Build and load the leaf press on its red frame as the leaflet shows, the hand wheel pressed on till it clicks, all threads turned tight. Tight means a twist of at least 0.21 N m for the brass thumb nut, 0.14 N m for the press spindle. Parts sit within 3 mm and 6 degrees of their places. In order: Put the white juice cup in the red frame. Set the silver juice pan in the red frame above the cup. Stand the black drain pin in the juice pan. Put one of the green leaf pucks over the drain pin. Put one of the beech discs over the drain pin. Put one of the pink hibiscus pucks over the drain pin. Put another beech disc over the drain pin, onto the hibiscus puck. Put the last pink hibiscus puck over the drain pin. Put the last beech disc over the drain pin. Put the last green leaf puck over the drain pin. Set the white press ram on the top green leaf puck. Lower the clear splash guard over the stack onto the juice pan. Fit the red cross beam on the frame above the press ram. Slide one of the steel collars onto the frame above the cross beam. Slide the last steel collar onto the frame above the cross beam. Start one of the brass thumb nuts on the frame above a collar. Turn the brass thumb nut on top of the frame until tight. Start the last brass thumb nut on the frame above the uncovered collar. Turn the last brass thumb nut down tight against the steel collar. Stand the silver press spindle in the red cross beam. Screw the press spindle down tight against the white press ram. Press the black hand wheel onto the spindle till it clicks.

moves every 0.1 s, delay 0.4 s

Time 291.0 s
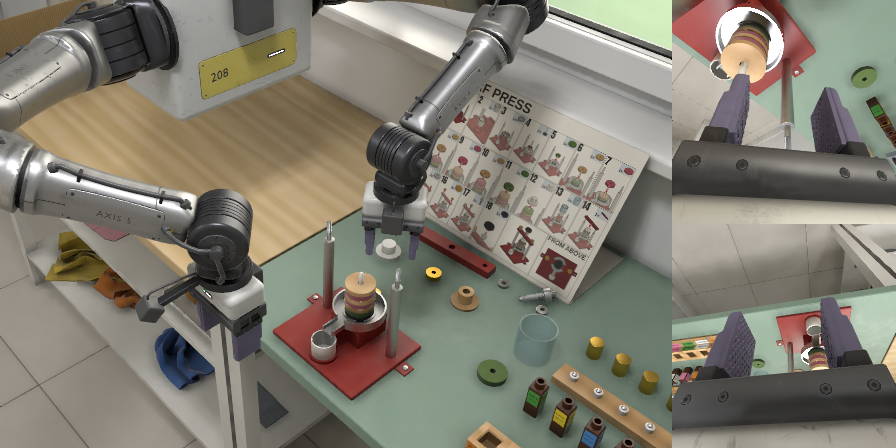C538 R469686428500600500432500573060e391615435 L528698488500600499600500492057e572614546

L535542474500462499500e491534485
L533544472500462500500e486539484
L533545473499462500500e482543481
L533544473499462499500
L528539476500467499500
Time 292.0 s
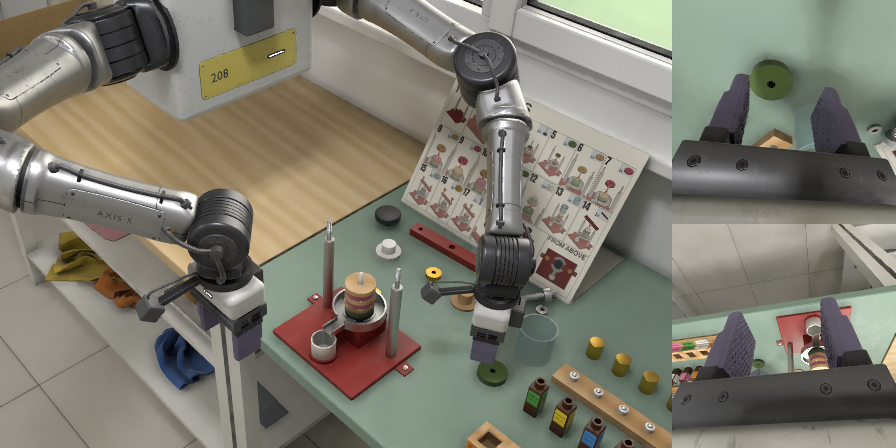C538 R469686428500600500432500573060e391615435 L566733466500600501525499597057e563647537

hold
hold
L500503500500500500503
L500507500
L499513500
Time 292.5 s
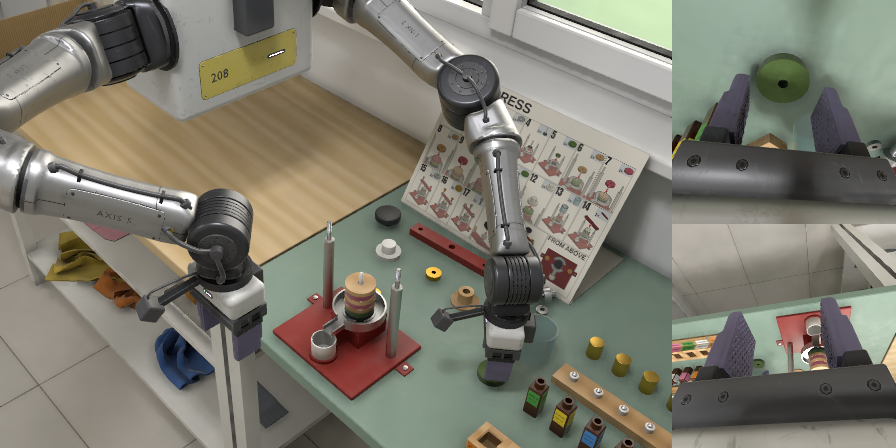C538 R469686428500600500432500573060e391615435 L569737463500600500512500599057e558653535

L499516500500501500500
L499514500
L500509500
hold
hold
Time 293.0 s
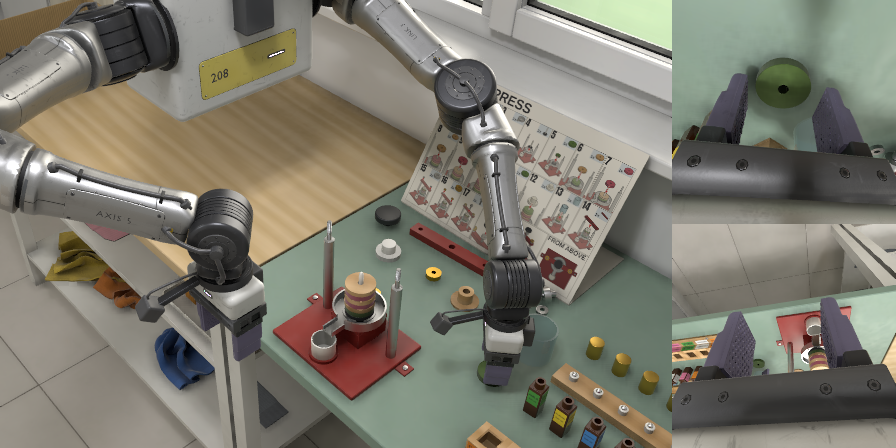C538 R469686428500600500432500573060e391615435 L569740463500600500512500599060e557655534

hold
L500500500500500500497
L500500500500500500496
hold
hold
L500500500500500500497
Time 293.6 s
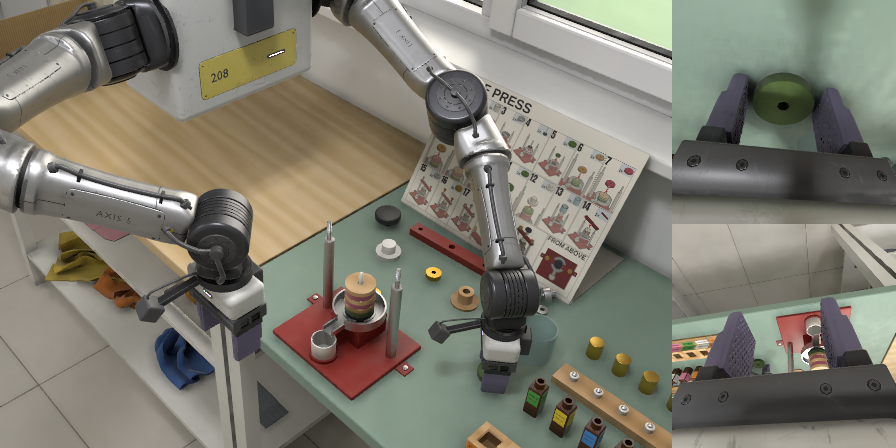C538 R469686428500600500432500573060e391615435 L569744463500600500513500599060e554659533

hold
L500500500500500500497
hold
L500500500500500500497
hold
hold
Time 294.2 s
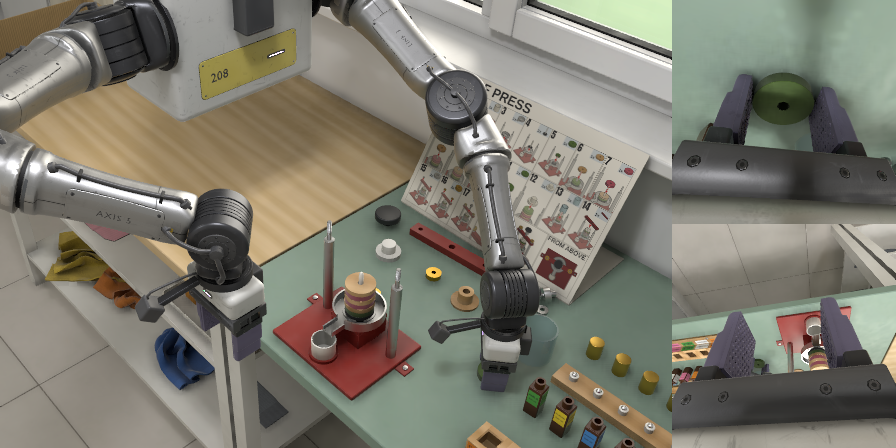C538 R469686428500600500432500573060e391615435 L569744463500600500513500599053e554659533

hold
L499496501500499500500
L496489504500497500500
L492480509500493500500e523470508
L485471517500488500500e531459514
L478464524500483500500e534457520
L473460529500479501500e532458524
L469458532500476501500
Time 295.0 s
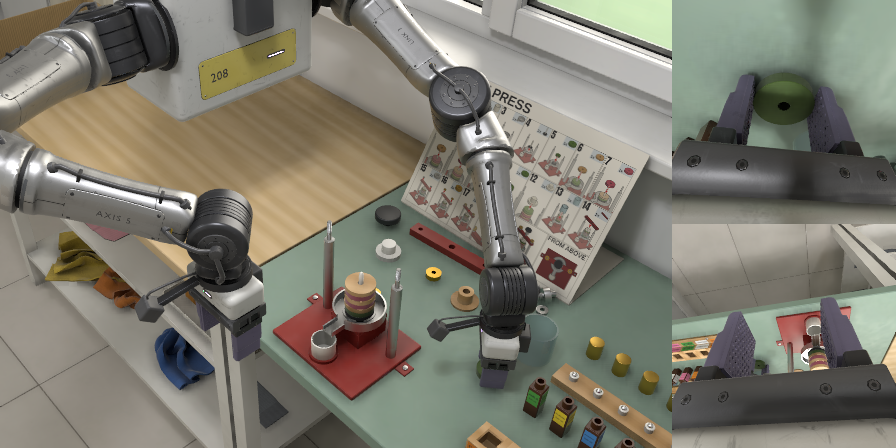C538 R469686428500600500432500573060e391615435 L568742464500600500511500599049e556657534

L466456532500475500500
L464457531501475500500
L460459528501476501500e505460510
L455464522500478501500e497466501
L449472512500481501500e488473490
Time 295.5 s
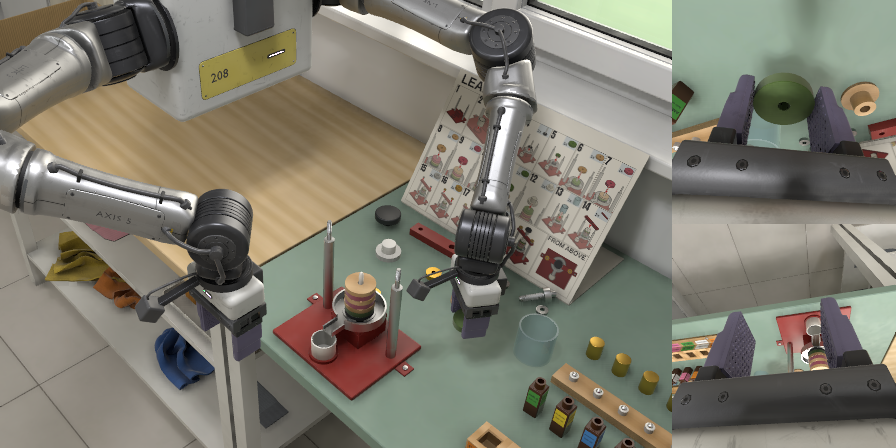C538 R469686428500600500432500573060e391615435 L556724476501600500479500598049e572634544

L445482502501484501500
L446495492501489501500
L454505488500493500500
L469511491
L483510495500499500500
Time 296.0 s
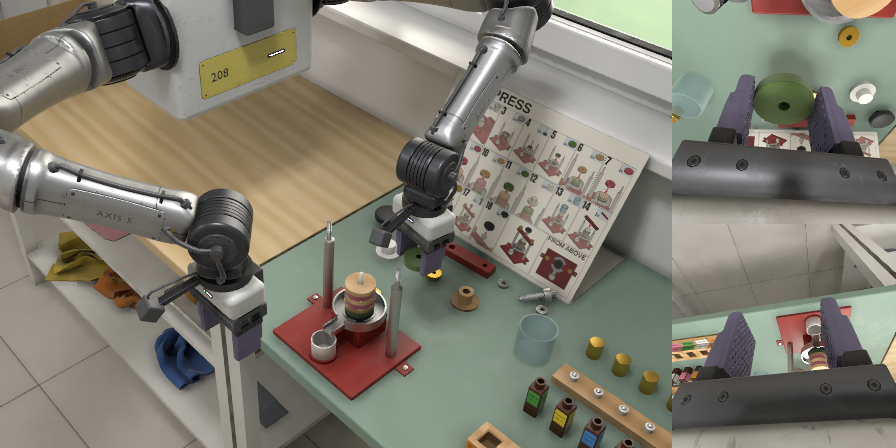C538 R469686428500600500432500573060e391615435 L535704489501600500442501581049e573614547

L494506498
hold
L500500500
hold
hold
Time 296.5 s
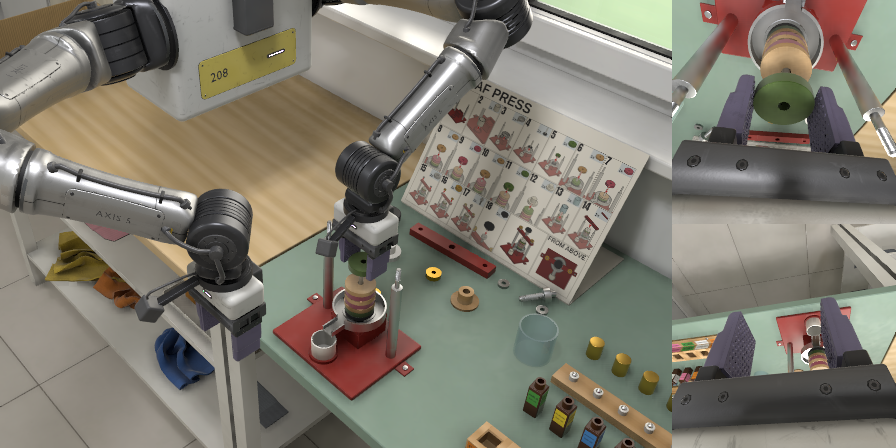C538 R469686428500600500432500573060e391615435 L514705486500600500432500574049e563616536

L501502500
L501505500e498501498
L501509500e498502498
L500511500
L500514500
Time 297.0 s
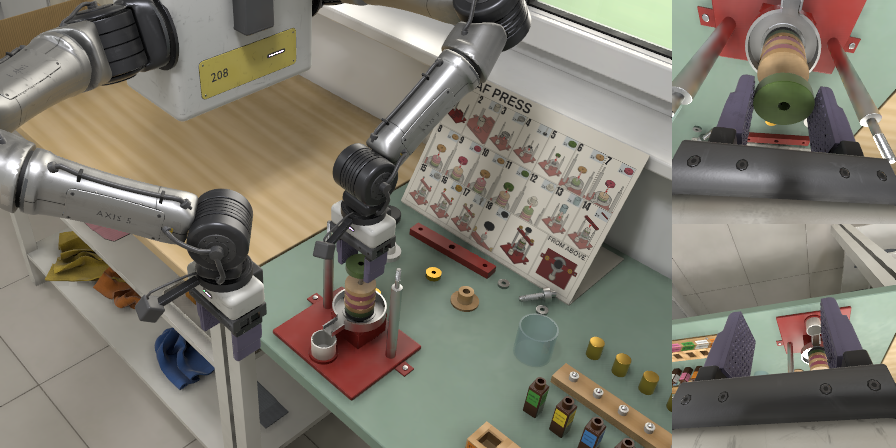C538 R469686428500600500432500573060e391615435 L514706485500600500432500574049e562617535

L500514500
L500511500
L500506500
hold
hold
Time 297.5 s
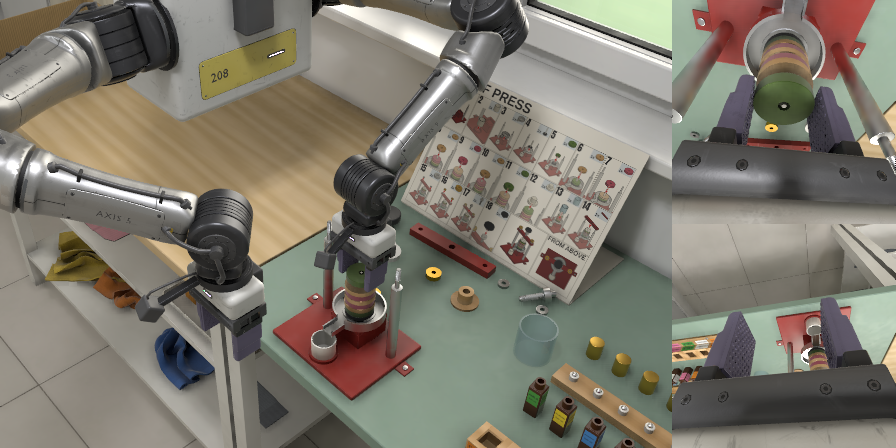C538 R469686428500600500432500573060e391615435 L514712485500600500432500574049e562619534

L500500500500500500505
hold
hold
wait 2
L500493501
L501484502500501500500
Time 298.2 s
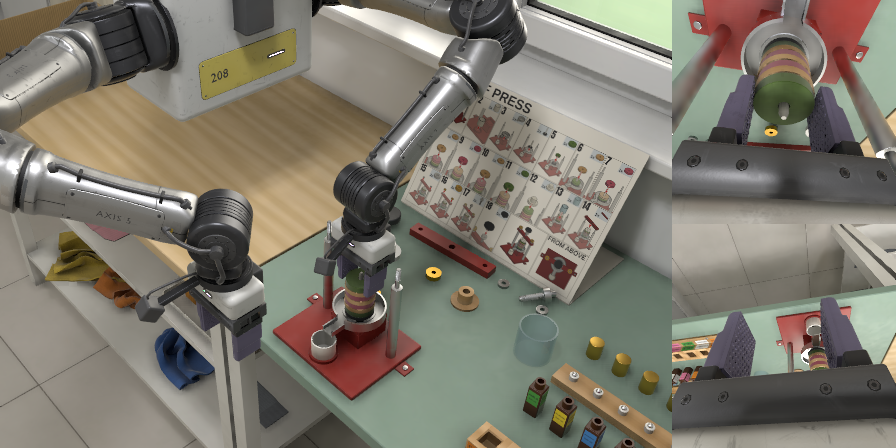C538 R469686428500600500432500573060e391615435 L514714485500600500432500574050e561622534

L503475510500507500500
L506469521500514500500e513474517
L511480536500523500500e519477524
L515499548500531500500e523489528
L516519554501535500500e524503527
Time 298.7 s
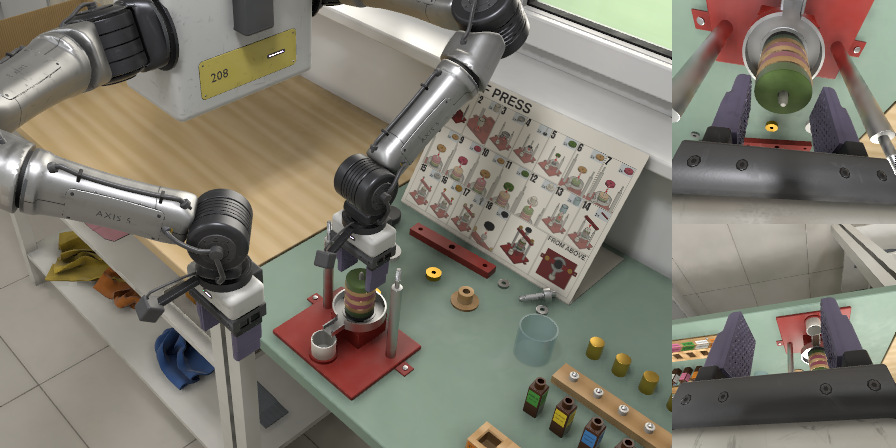C538 R469686428500600500432500573060e391615435 L514709486500600500434500575054e562620535

L515530553501535500500e524517526
L514538550500533500500e529539532
L514541549500532501500e532558543
L514542548500531500500e529562550
L514541546500530500500e520555549
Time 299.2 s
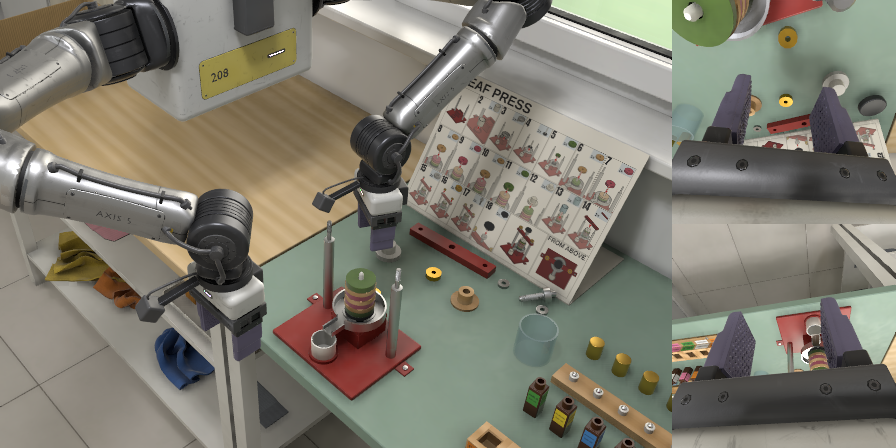C538 R469686428500600500432500573060e391615435 L521707508500600500478500598054e572612547

L511533537500524500500e513540542
L508524527501517500500e508529533
L504513514500510500500e503516518
L501505505
hold
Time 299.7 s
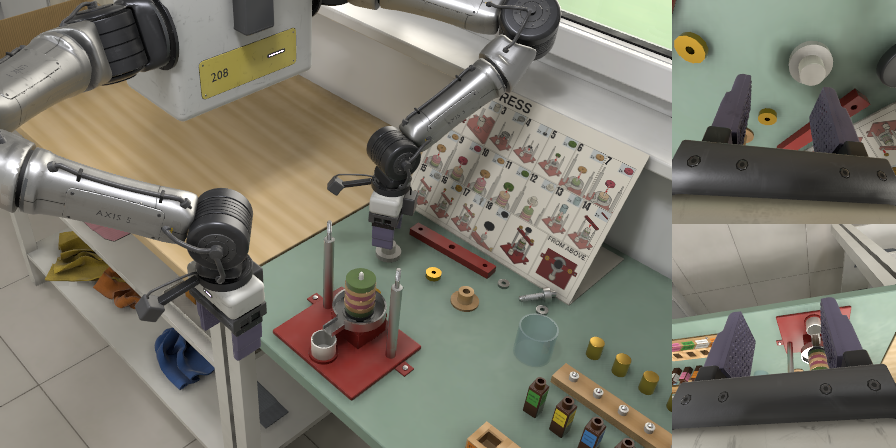C538 R469686428500600500432500573060e391615435 L529729533500600500534500594054e587638569

hold
L500504500500500500497
L500508500500500500496
L500514500
L500518499500499499497e497517502
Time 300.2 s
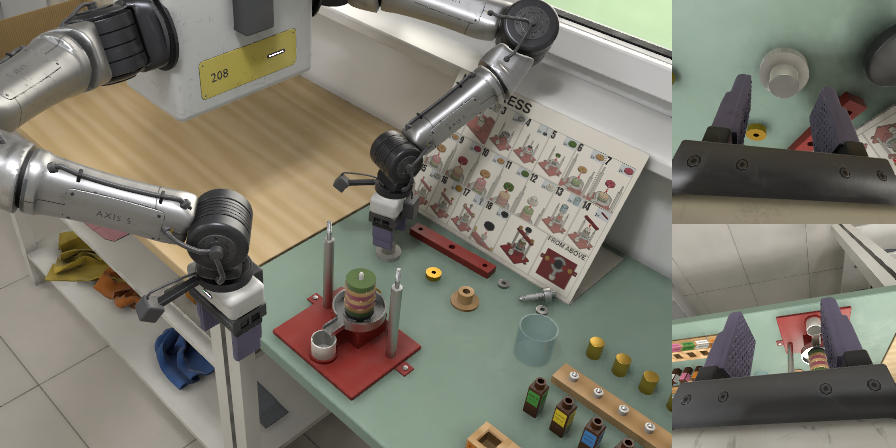C538 R469686428500600500432500573060e391615435 L530734539500600500546500589054e589646578

L500515500e497519506
L500510500500500500497e498515507
Le499508505
hold
L500499500500500500500
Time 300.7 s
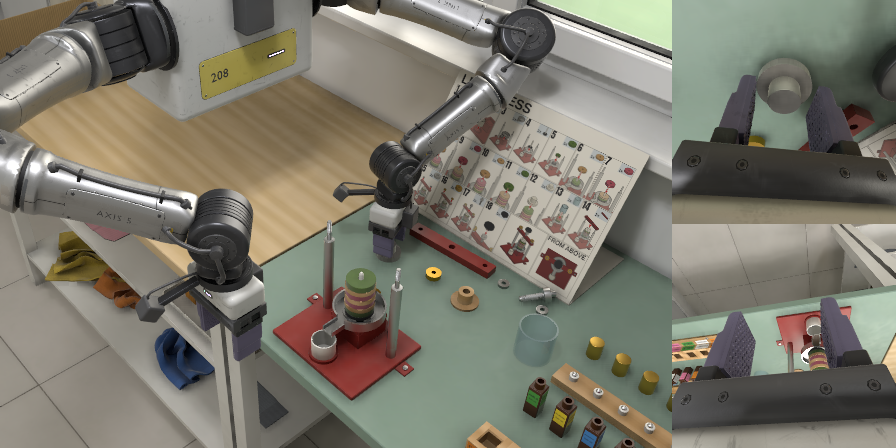C538 R469686428500600500432500573060e391615435 L530740538500600500545500589047e588650578

hold
L500500500500500500494
hold
L500500500500500500494
hold
L500500500500500500494
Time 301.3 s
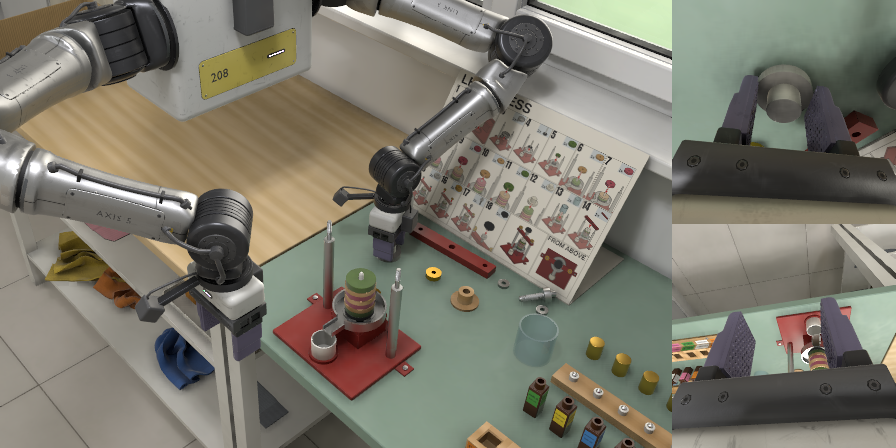C538 R469686428500600500432500573060e391615435 L530741539500600500545500589044e588654580

hold
L500500500500500500494
hold
L500499499
L499493497500502500500
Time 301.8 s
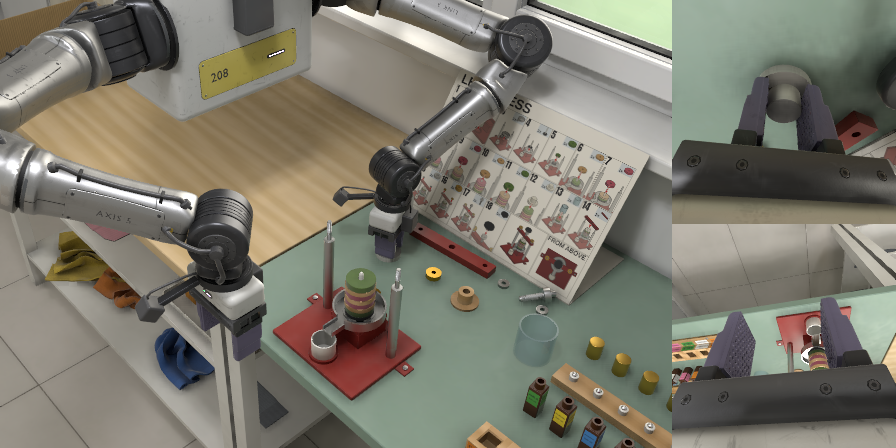C538 R469686428500600500432500573060e391615435 L530741539500600500545500589027e588654580

L498485493500505500500
L496475485500513500500
L494466477500520500500
L491459469500525500500
L489456465500529500500
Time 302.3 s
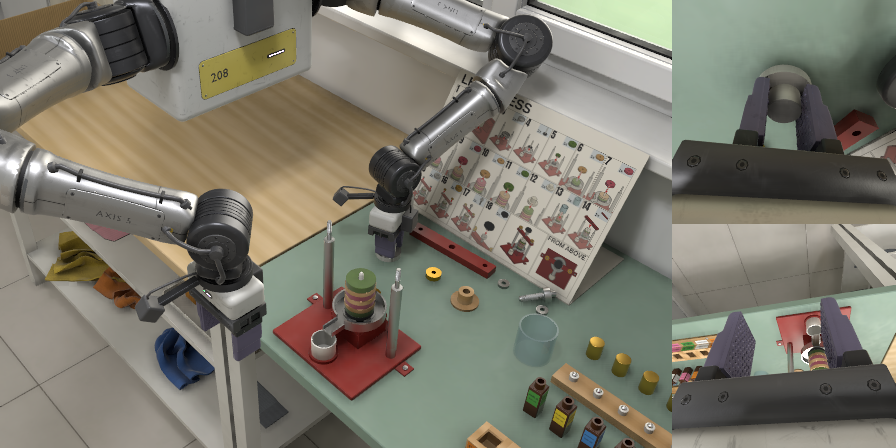C538 R469686428500600500432500573060e391615435 L530740538500600500546500589027e588654580

L489456463501531500500
L489457462501532500500
L488460460500533500500
L487464459500535500500
L487473458500536500500
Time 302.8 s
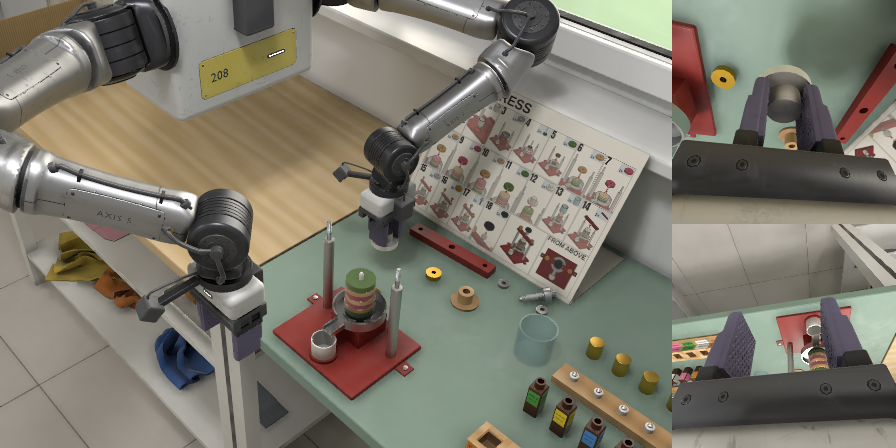C538 R469686428500600500432500573060e391615435 L526722525500600500576500565027e586639567

L488483458500537501500
L488495458500536501500e479497473
L488502460499534500500
L490506469499527500500
L494506480500518500500
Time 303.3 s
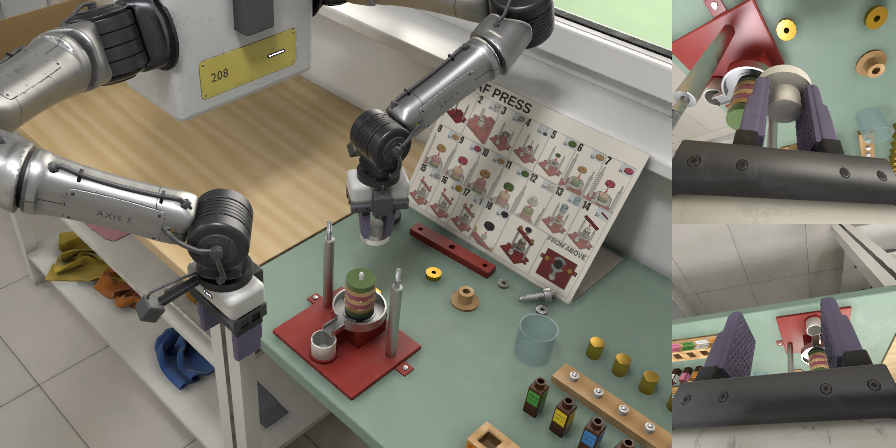C538 R469686428500600500432500573060e391615435 L520702504501600501600499509027e577623551

L498505491500509500500
L500502497
hold
hold
L500502500
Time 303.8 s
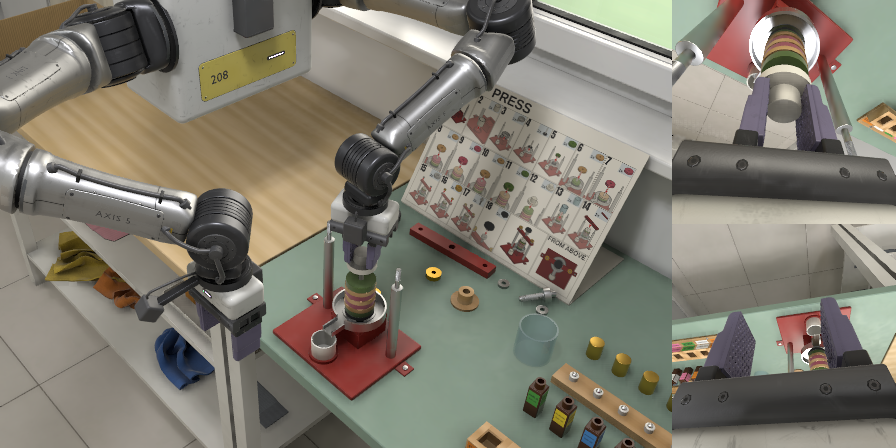C538 R469686428500600500432500573060e391615435 L514703486500600501590500457027e568625539

L500504501
L500507501
L501508501
L500509500
L500508500
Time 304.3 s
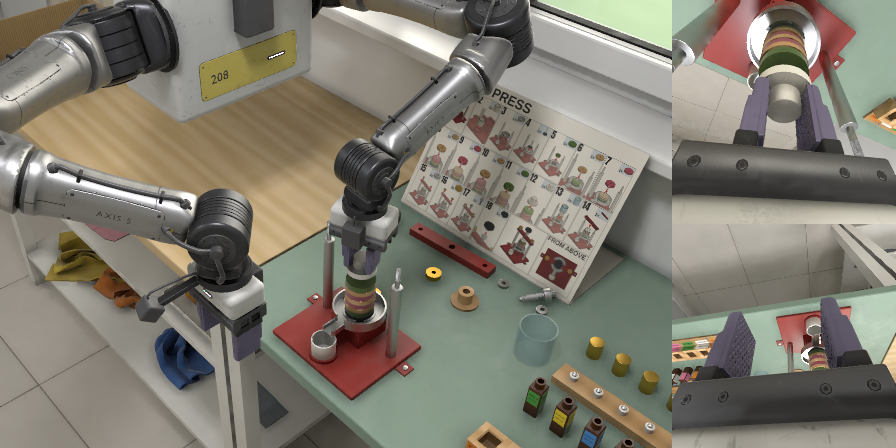C538 R469686428500600500432500573060e391615435 L514704485500600500589500455027e567625539

L500506500
L501504500
hold
hold
L500501500500500500540
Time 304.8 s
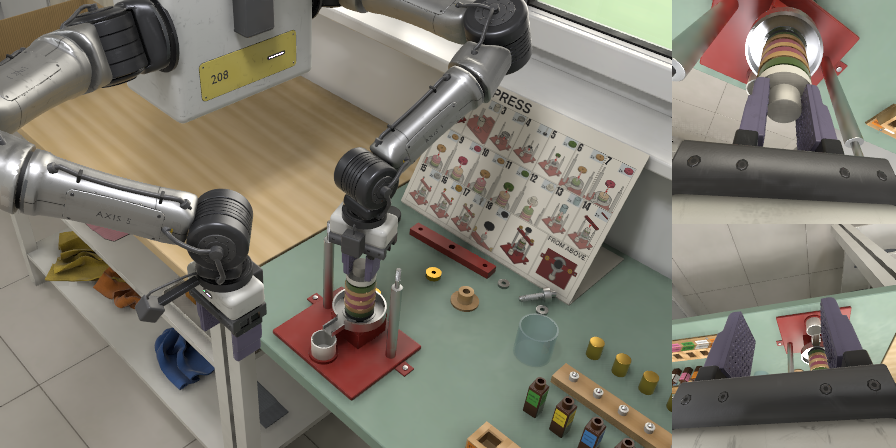C538 R469686428500600500432500573060e391615435 L514708486500600500589500455027e567628538

L500501500500500500540
L500501500500500500540
L500501500500500500540
L500500500500500500537
hold
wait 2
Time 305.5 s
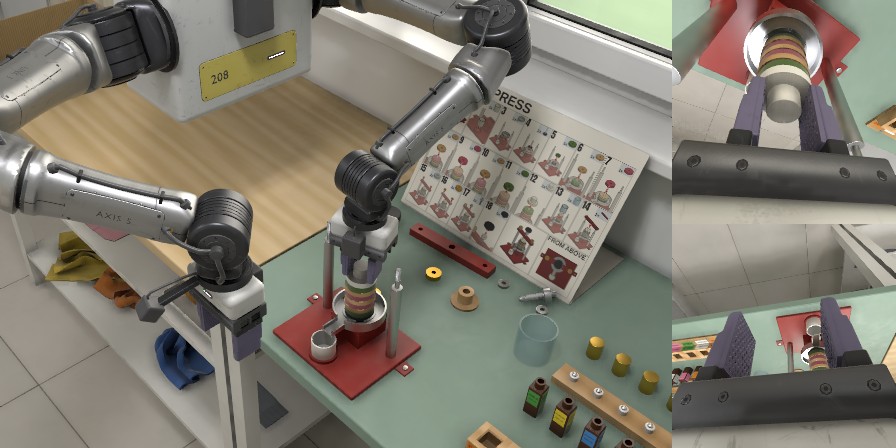C538 R469686428500600500432500573060e391615435 L514709486500600500589500455037e567629538

hold
hold
L500498500
L501491500
L504482499500499500500
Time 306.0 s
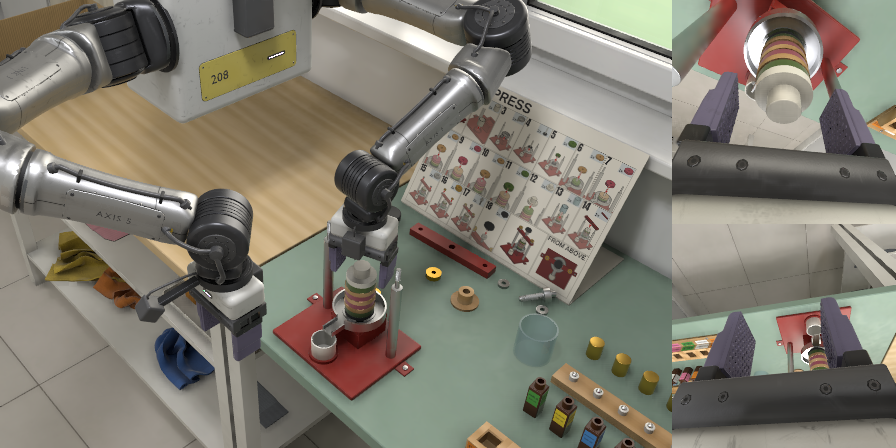C538 R469686428500600500432500573060e391615435 L514709486500600500589500455074e567629538

L514473498500495500500e507481508
L526470497500491500500e511477514
L543479494500486500500
L555495493500482500500
L560508493500480500500
L561520493500479500500
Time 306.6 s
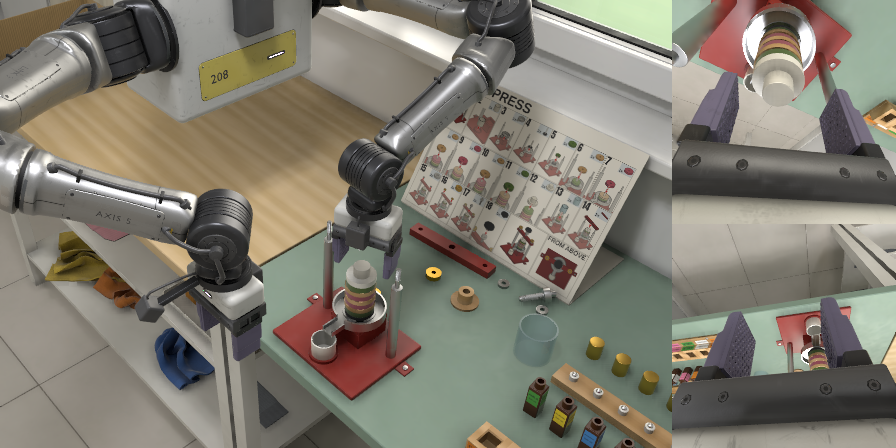C538 R469686428500600500432500573060e391615435 L517702485500600500590500457074e569624540

L560527492500480500500e509519511
L559530493500481499500e505518506
L557532493500481499500
L557533493500481499500
L556533493499481499500
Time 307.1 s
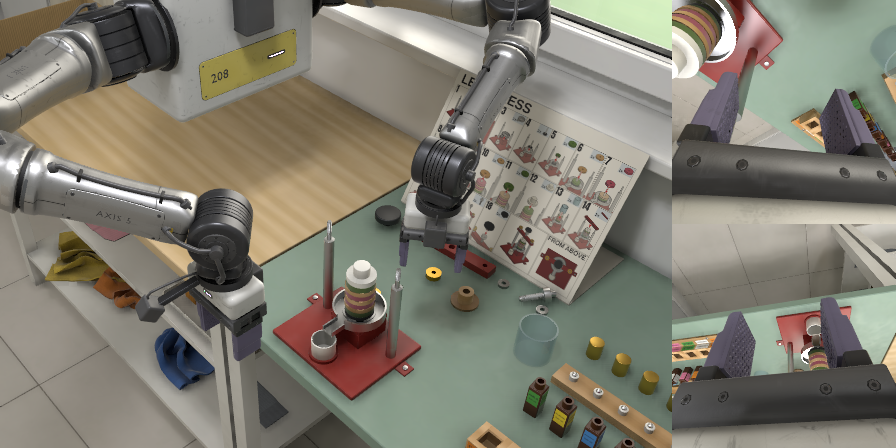C538 R469686428500600500432500573060e391615435 L544701481499600500599501488074e577625551

L553531493499482499500
L543525494500485500500
L529518496500490500500
L514509497
L504503498499499499500
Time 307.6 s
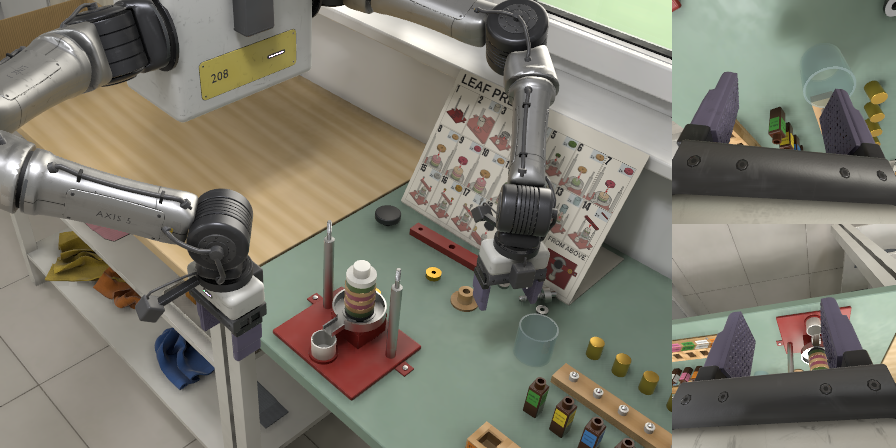C538 R469686428500600500432500573060e391615435 L575717478500600501597500524074e578638552

hold
hold
hold
hold
L499504500
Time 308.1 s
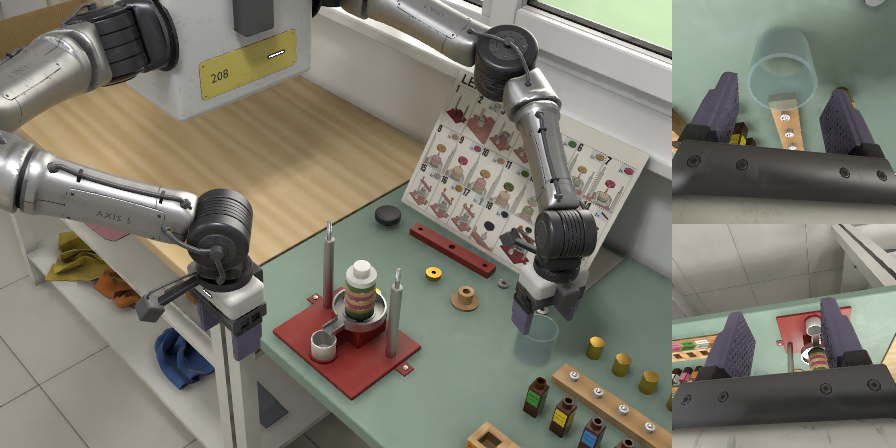C538 R469686428500600500432500573060e391615435 L589725476500600500592500539074e574646549

L499508500e497503496
L499514499e494506494
L500516499
L500515500
L500509500
L500504500
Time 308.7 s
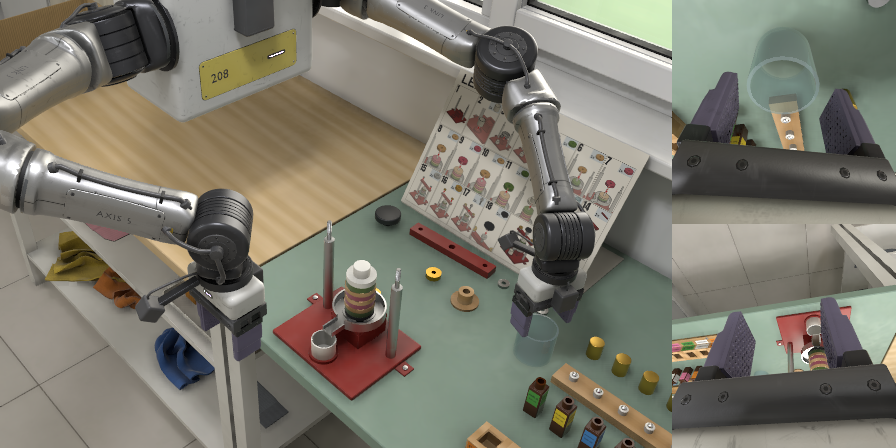C538 R469686428500600500432500573060e391615435 L589727476500600500592500539074e574647549

hold
L500500500
hold
L500500500500500500497
L500500500500500500496
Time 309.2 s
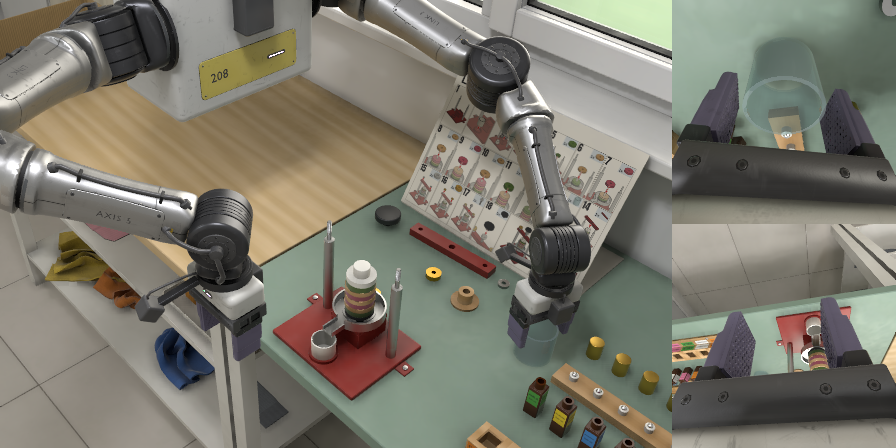C538 R469686428500600500432500573060e391615435 L588733475500600500592500539074e572651547

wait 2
L500500500500500500497
hold
L500500500500500500497
hold
L500500500500500500497
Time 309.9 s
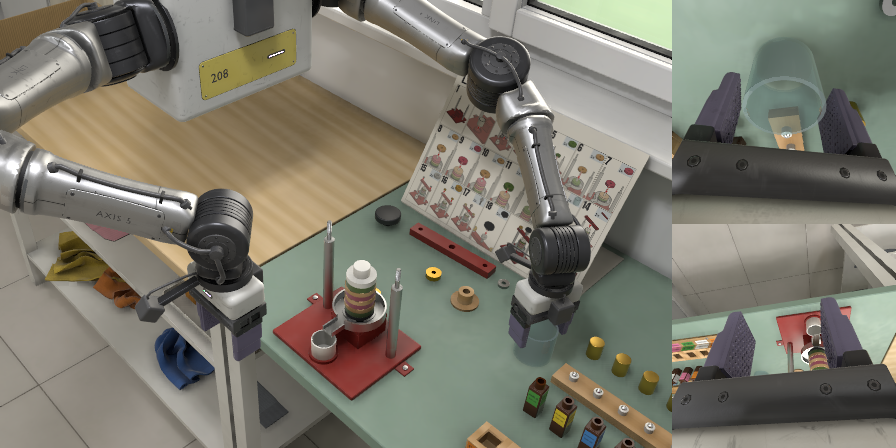C538 R469686428500600500432500573060e391615435 L588733475500600500592500539067e572651547

hold
L499499500
L496493500500501500500
L492486501500503500500
L482476502500506500500
L471468504500510500500
L462463504500513500500e512468510
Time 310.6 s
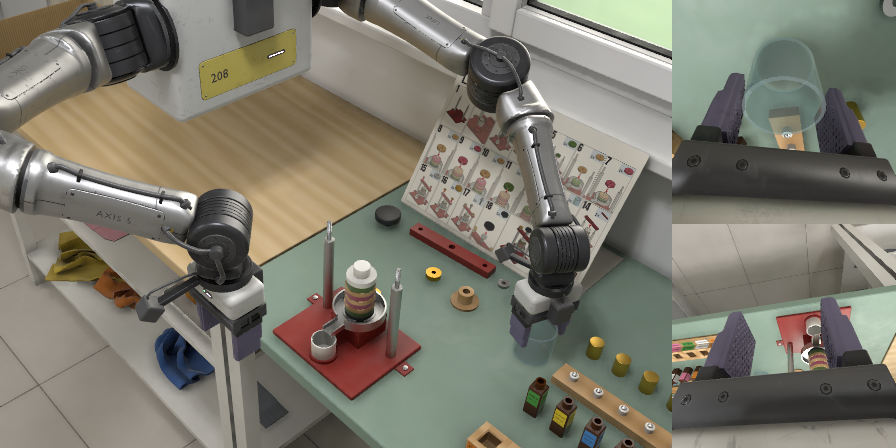C538 R469686428500600500432500573060e391615435 L588732476500600500592500538064e572651547

L457462505501514500500e508467507
L453461505501515500500e504468502
Re500499500 L453461506500516501500e502469501
L453461506500516501500
L452462506501516501500
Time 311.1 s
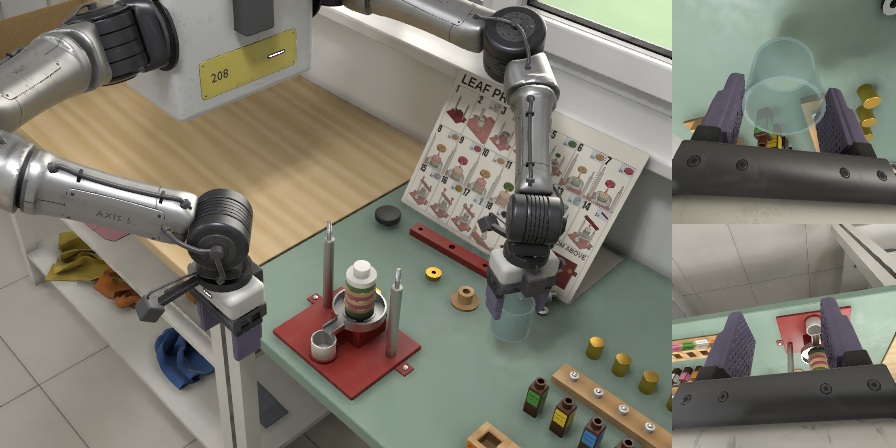C538 R469686428500600500432500573060e391615435 L574717477501600500597500523064e577639552

L449463505501517500500
L448466506500517500500
L446472506500518501500e488480487
L445480507501518501500e485485483
L447492506501518500500e483493480
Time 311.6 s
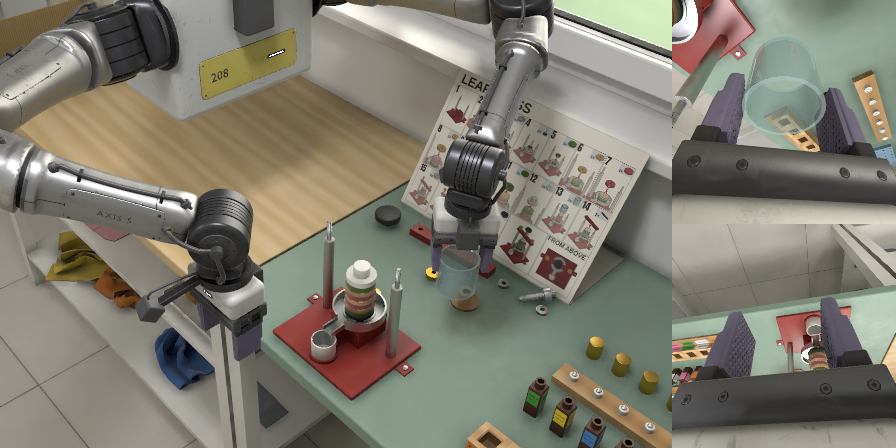C538 R469686428500600500432500573060e391615435 L549697481500600500600500494064e578624552

L452503506500516500500e483499480
L465510504500512501500
L481510503500507501500
L492507501
hold
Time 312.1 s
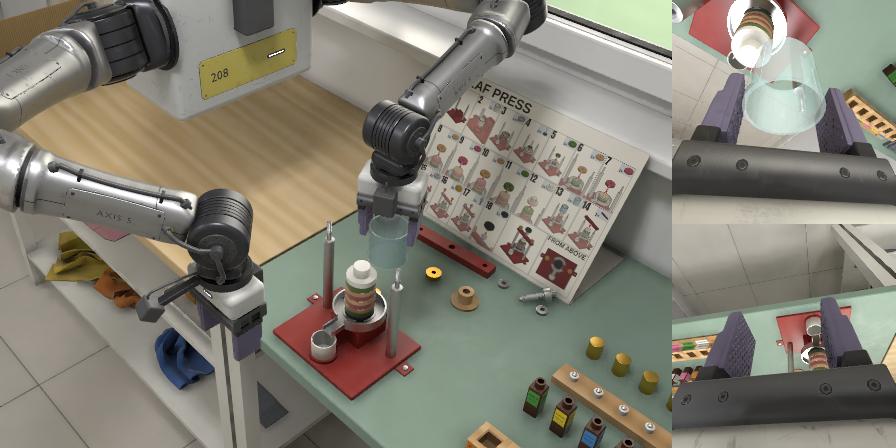C538 R469686428500600500432500573060e391614435 L521687484501600500593499462064e572615545

hold
hold
L501502500
L501505500
L501509500
L501513501
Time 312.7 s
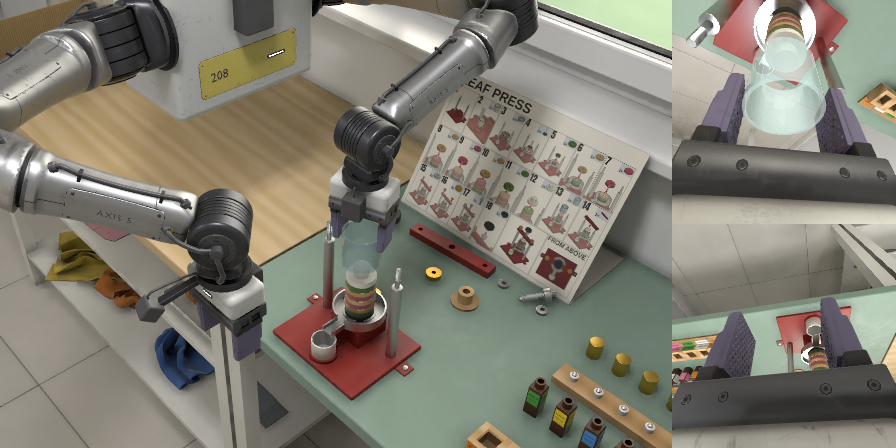C538 R469686428500600500432500573060e391615435 L514690485500600500589500454064e568617540

L501519501
L500524500
L499527500
L500529500e496514495
L500530500e496516495
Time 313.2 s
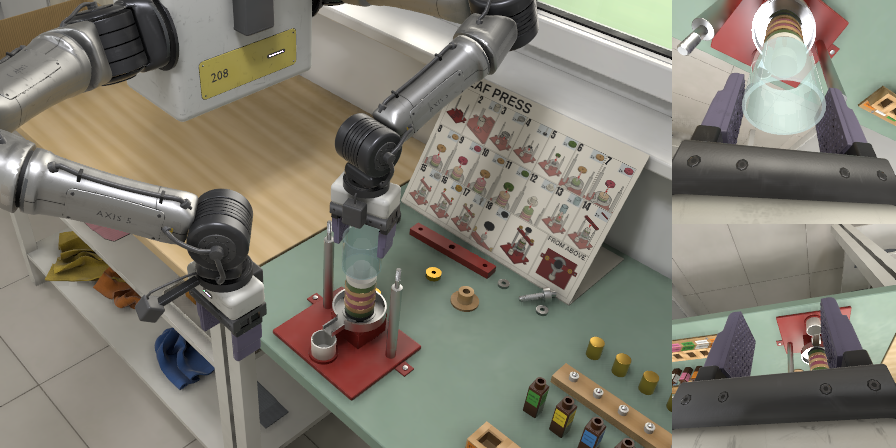C538 R469686428500600500432500573060e391615435 L514694485500600500589500454064e568619540

L500529500
L500526500
L500524500
L500516500
L500509500
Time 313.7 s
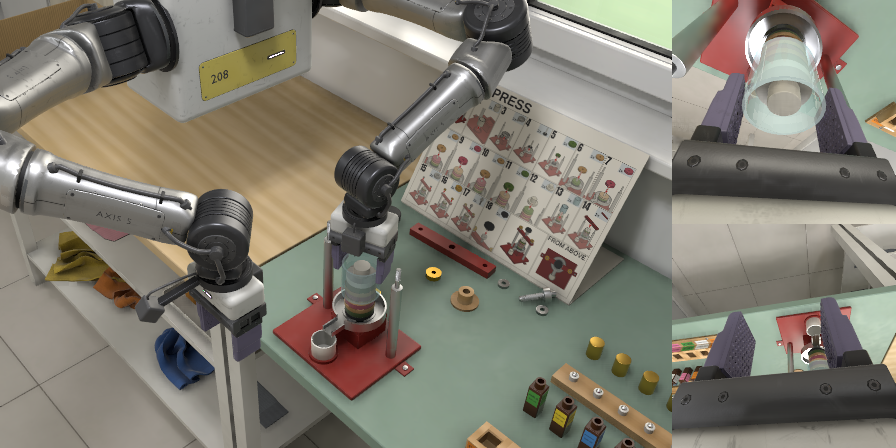C538 R469686428500600500432500573060e391615435 L514709486500600500589500454064e567628538

hold
hold
L501501500500500499508
hold
hold
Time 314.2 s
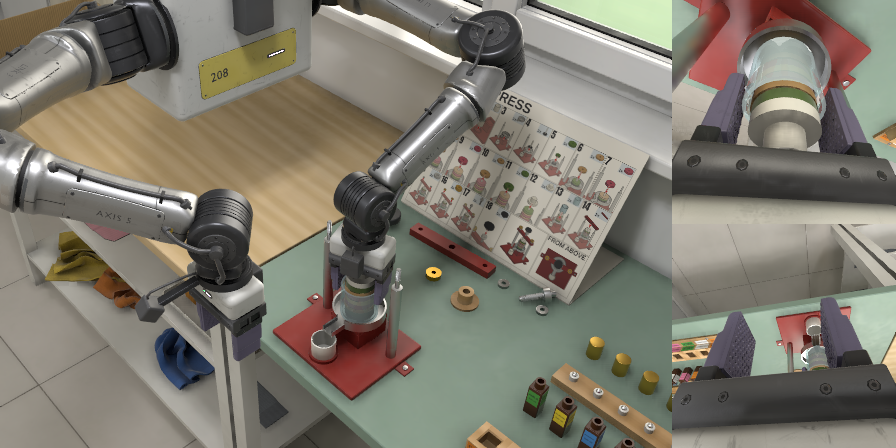C538 R469686428500600500432500573060e391614435 L514719485500600500589500454064e565635537

L501501500500500500500
hold
hold
L499498500
L500492500
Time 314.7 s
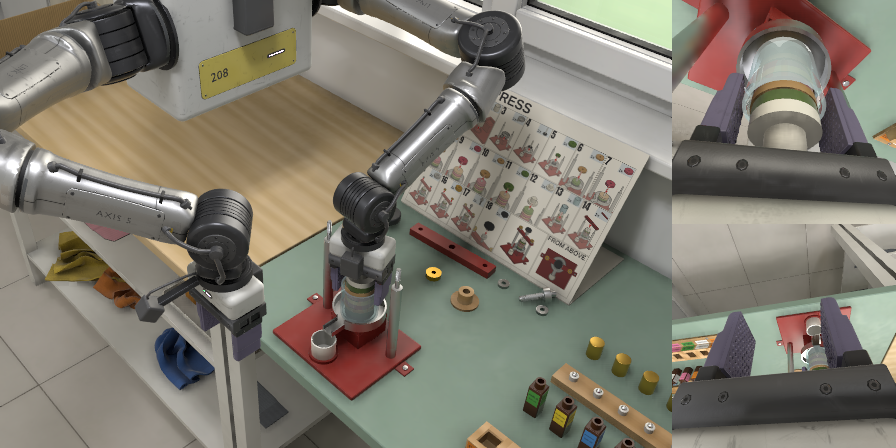C538 R469686428500600500432500573060e391614435 L514719485500600500589500454069e565635537

L500483501
L503471504
Re500501500 L507462508e511471511
L516465518e518472520
L524476528e524478530
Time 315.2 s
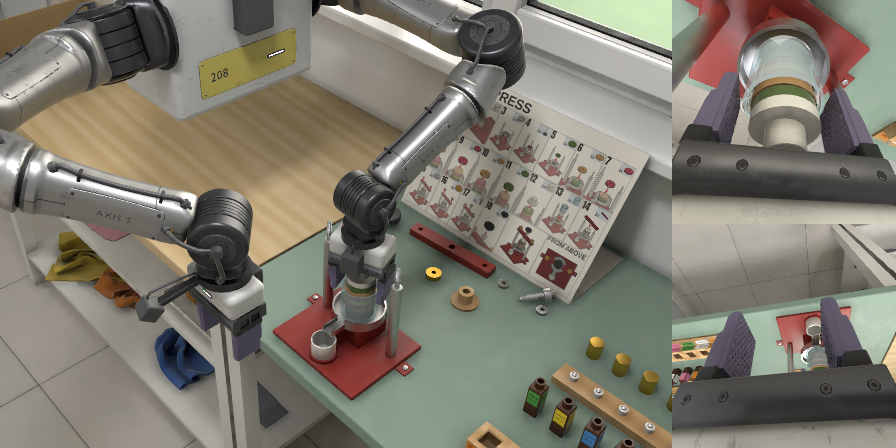C538 R469686428500600500432500573060e391614435 L514717485500600500589500454072e566634537

L530498535e526492534
L532518539e526506536
L531529538e523512534
L529535534
L522529526
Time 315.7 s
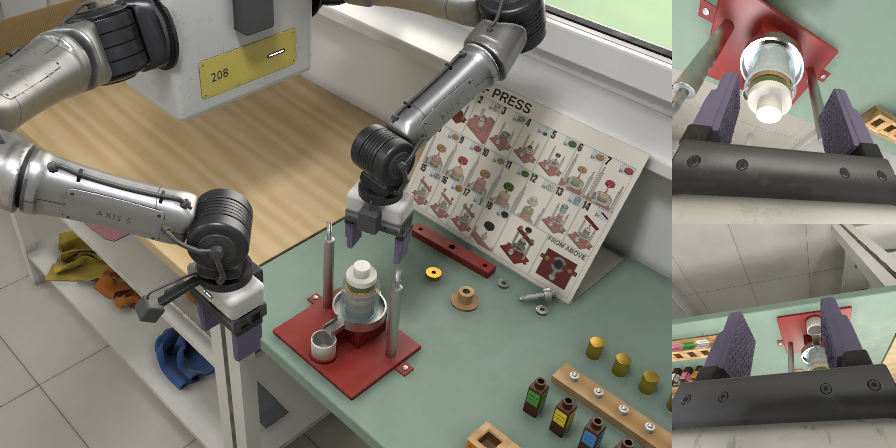C538 R469686428500600500432500573060e391615435 L522702494500600499589499454072e573622546

L515520517
L507510508
hold
hold
hold
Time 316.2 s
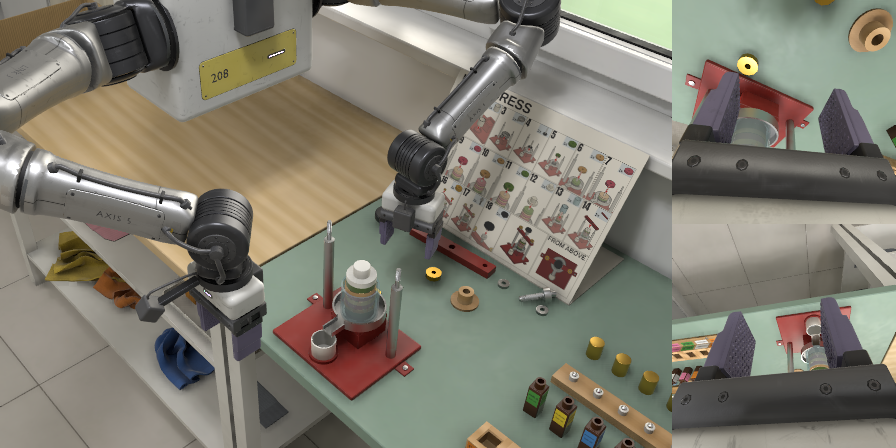C538 R469686428500600500432500573060e391615435 L537716512500600500589500454072e584628562

R500498500 L500497499
R500492500e499492500 L500491499e500491499
R500483500e499483500 L500484500e500483500
R500477500e499477500 L500477500e500477500
R500473500e499476500 L500473500e500475501
R500474500e499476500 L500473500e500475501
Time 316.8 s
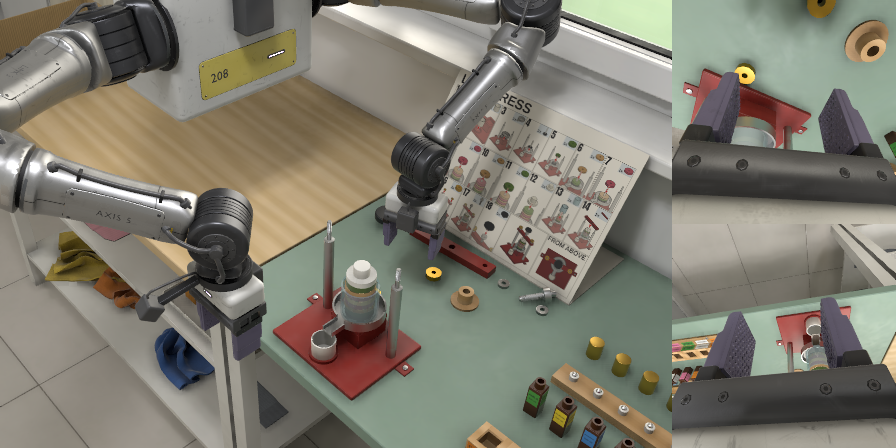C538 R469685428500600500432500573060e391615435 L538717513500600500589500454072e585629564

R500475500e500476500 L500476500e500476500
R500478500e500477500 L500478500e500477500
R500482500e501479500 L500482500e500480499
R500490500e501484499 L500489500e499487499
R500496500
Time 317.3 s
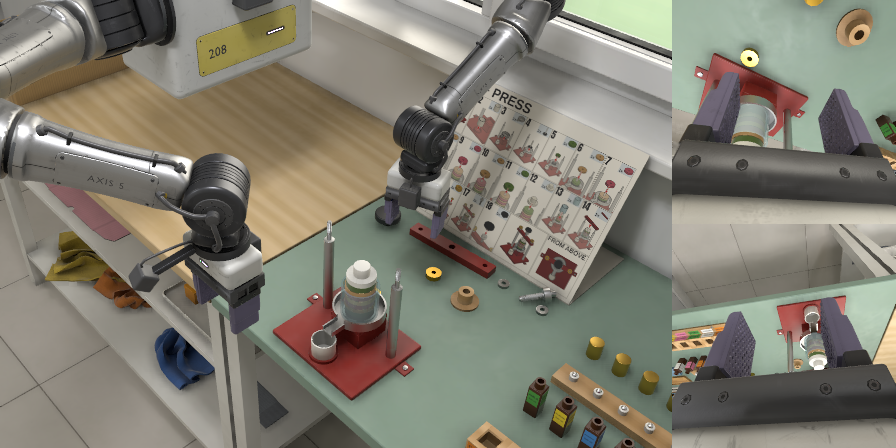C538 R469672428500600500432500573060e391604435 L538704513500600500589500454072e586618565

L500500500
hold
hold
hold
L502498502500496500497
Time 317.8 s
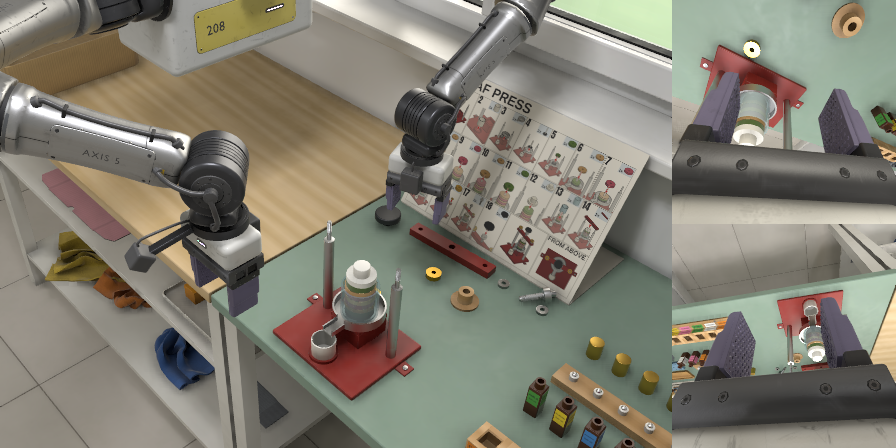C538 R469666428500600500432500573060e391594435 L538698513500600500589500454072e585609564

L506500507500491500496
L513510515500481500500
L519524522500471500500
L522535527500465500500
L524541528500462500497
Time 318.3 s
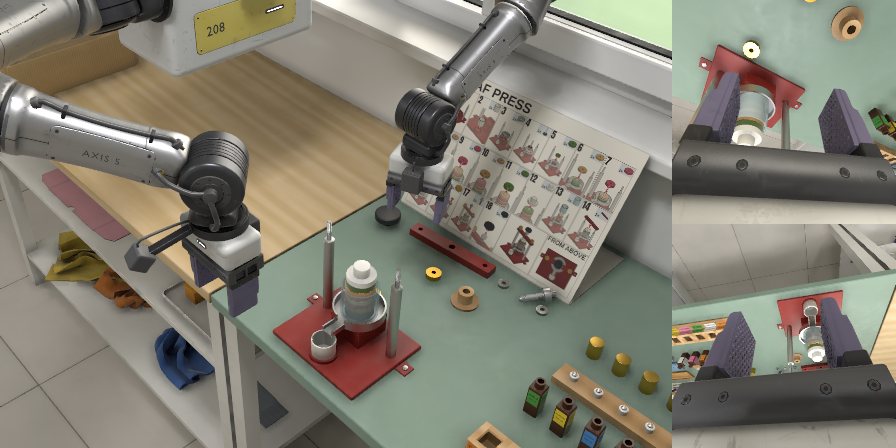C538 R469666428500600500432500573060e391595435 L538698513500600500591500458072e586610565

L525544529500461500500
L525545529500461500497
L524544529500462500500
L523541527500464500497e500524527
L518533521499472499500
